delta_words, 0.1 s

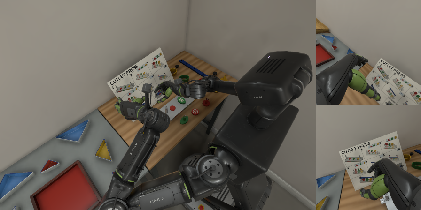R -42 644 517, -76 63 -17, -22 -1 98, 35, tips 15 12 124, 15 81 126, 6 44 74, -10 40 66, -21 39 59. L -142 531 416, -3 53 85, 100 -4 6, 96, tips 15 12 123, 21 -106 124, 4 -106 125, -13 -107 122, -28 -104 102. Base. Camera 886, -5 81 58, 100 6 0

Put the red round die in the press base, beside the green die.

R away 1t500500500i500500500m500500500r500500500l501500500 L away 1 tipaway 0 B503500430
